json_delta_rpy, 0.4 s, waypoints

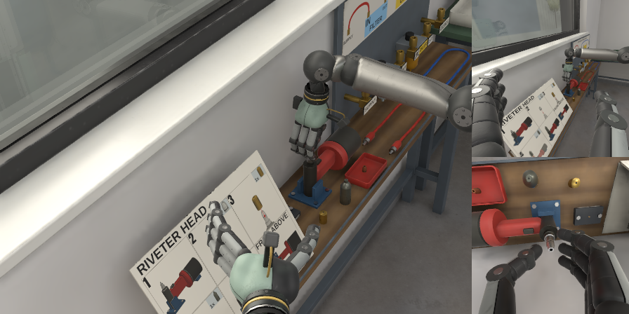R 602 -258 160, 9 6 -99, 19 98 7, 23, tips 0 -21 145, 23 19 147, 0 19 147, -23 18 147. L 465 334 484, 41 -91 -7, -90 -39 -21, 126, tips 0 76 145, 23 -74 147, 0 -74 147, -23 -74 147. Base. Camera 190 906 1127, 37 -69 -62, -91 -42 -8

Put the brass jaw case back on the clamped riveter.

{"right": {"position": {"x": -2.2, "y": 1.7, "z": 22.6}, "thumb": {"thumb_x": 0.0, "thumb_y": -0.3, "thumb_z": -0.1}, "index": {"index_x": 0.0, "index_y": 0.5, "index_z": 0.1}, "middle": {"middle_x": 0.0, "middle_y": -0.3, "middle_z": 0.1}, "ring": {"ring_x": 0.0, "ring_y": 0.3, "ring_z": 0.1}}, "left": {"position": {"x": 0.0, "y": 0.1, "z": 0.0}, "rotation": {"roll": 0.1, "pitch": -0.1, "yaw": 0.0}}, "base": {"forward": 0.0, "left": 0.2, "turn_left": 0.0}}
